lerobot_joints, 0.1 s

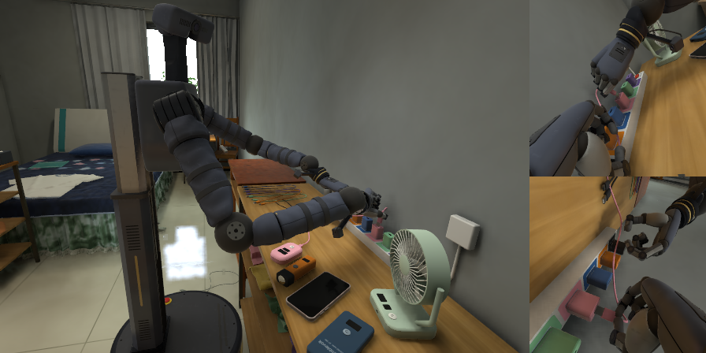R joints 22 32 -10 85 76 -43 -118, 679 -279 104, 91 -6 -42, 7 100 0, 0, tips 16 38 106, 19 52 108, 7 45 63, -10 43 56, -22 42 51. L joints 61 10 -79 70 64 -26 -4, 605 -148 62, 19 -32 -93, -46 80 -37, 10, tips 18 -29 107, 18 -65 108, 6 -43 74, -10 -40 66, -21 -39 60. Torso joints 678. Base. Camera 139 -950 442, 21 94 -28, 98 -21 3
{"right_j1.pos": 22.4, "right_j2.pos": 31.6, "right_j3.pos": -10.3, "right_j4.pos": 85.5, "right_j5.pos": 76.1, "right_j6.pos": -43.2, "right_j7.pos": -118.2, "right_grip.pos": 0, "right_thumb_x.pos": 15.9, "right_thumb_y.pos": 38.1, "right_thumb_z.pos": 106.4, "right_index_x.pos": 19.3, "right_index_y.pos": 51.5, "right_index_z.pos": 107.9, "right_middle_x.pos": 6.8, "right_middle_y.pos": 45.3, "right_middle_z.pos": 63.1, "right_ring_x.pos": -10.3, "right_ring_y.pos": 42.9, "right_ring_z.pos": 55.8, "right_little_x.pos": -22.2, "right_little_y.pos": 41.5, "right_little_z.pos": 50.7, "left_j1.pos": 60.6, "left_j2.pos": 9.5, "left_j3.pos": -78.9, "left_j4.pos": 69.6, "left_j5.pos": 64.0, "left_j6.pos": -26.1, "left_j7.pos": -3.7, "left_grip.pos": 10, "left_thumb_x.pos": 17.6, "left_thumb_y.pos": -29.2, "left_thumb_z.pos": 106.6, "left_index_x.pos": 17.5, "left_index_y.pos": -64.6, "left_index_z.pos": 107.8, "left_middle_x.pos": 6.2, "left_middle_y.pos": -43.3, "left_middle_z.pos": 74.2, "left_ring_x.pos": -9.9, "left_ring_y.pos": -40.1, "left_ring_z.pos": 65.9, "left_little_x.pos": -21.4, "left_little_y.pos": -39.1, "left_little_z.pos": 59.6, "t1.pos": 678.2, "forward.pos": 0.0, "left.pos": 0.0, "turn_left.pos": 0.0}

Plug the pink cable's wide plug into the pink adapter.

{"right_j1.pos": 22.6, "right_j2.pos": 31.7, "right_j3.pos": -10.4, "right_j4.pos": 85.4, "right_j5.pos": 75.9, "right_j6.pos": -43.5, "right_j7.pos": -117.8, "right_grip.pos": 0, "right_thumb_x.pos": 19.0, "right_thumb_y.pos": 49.6, "right_thumb_z.pos": 100.1, "right_index_x.pos": 21.5, "right_index_y.pos": 40.5, "right_index_z.pos": 100.8, "right_middle_x.pos": 6.8, "right_middle_y.pos": 45.3, "right_middle_z.pos": 63.0, "right_ring_x.pos": -10.5, "right_ring_y.pos": 43.1, "right_ring_z.pos": 55.7, "right_little_x.pos": -21.5, "right_little_y.pos": 41.5, "right_little_z.pos": 51.4, "left_j1.pos": 60.6, "left_j2.pos": 9.4, "left_j3.pos": -78.9, "left_j4.pos": 69.4, "left_j5.pos": 64.2, "left_j6.pos": -26.1, "left_j7.pos": -3.9, "left_grip.pos": 10, "left_thumb_x.pos": 17.6, "left_thumb_y.pos": -29.8, "left_thumb_z.pos": 106.5, "left_index_x.pos": 17.6, "left_index_y.pos": -64.8, "left_index_z.pos": 107.3, "left_middle_x.pos": 6.2, "left_middle_y.pos": -43.3, "left_middle_z.pos": 74.3, "left_ring_x.pos": -9.9, "left_ring_y.pos": -40.1, "left_ring_z.pos": 65.9, "left_little_x.pos": -21.4, "left_little_y.pos": -39.4, "left_little_z.pos": 59.3, "t1.pos": 678.0, "forward.pos": 0.0, "left.pos": 0.0, "turn_left.pos": 0.0}
